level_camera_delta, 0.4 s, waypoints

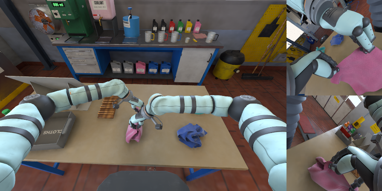R -33 528 274, 0 100 0, -100 0 2, 0, tips 14 36 103, 18 48 104, 4 49 104. L -30 528 373, 0 100 -1, -100 0 2, 0, tips 15 -40 102, 17 -48 105, 3 -47 105. Base. Head 0 45. Camera 1503, 0 72 69, 100 0 0

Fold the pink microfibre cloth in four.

R533530497500500500500t504530482i498479489m500491496 L533530498500500500500t503474482i499524487m501512494 B500500500
